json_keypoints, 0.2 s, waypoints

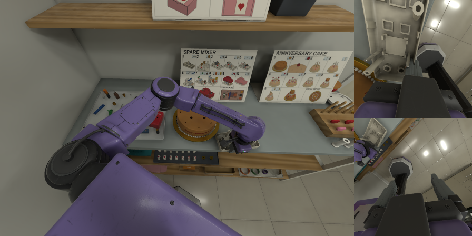R 342 -320 375, 0 0 -100, 0 -100 0, 94. L 450 -76 21, 0 -1 -100, -80 -60 1, 2. Base. Head 31 55. Camera 112 37 626, 49 29 -82, 52 -86 0
{"right": {"points": [341.8, -319.7, 494.8, 341.8, -262.7, 374.8, 341.7, -376.7, 374.7]}, "left": {"points": [449.8, -74.9, 140.7, 440.9, -82.6, 20.7, 458.7, -69.1, 20.6]}, "base": [0.0, 0.0, 0.000], "head": [0.541, 0.962]}

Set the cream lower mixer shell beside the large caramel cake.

{"right": {"points": [341.3, -319.6, 494.9, 341.3, -262.6, 374.9, 341.3, -376.6, 374.9]}, "left": {"points": [450.1, -76.1, 138.4, 442.0, -81.8, 18.4, 458.0, -69.8, 18.4]}, "head": [0.539, 0.962]}
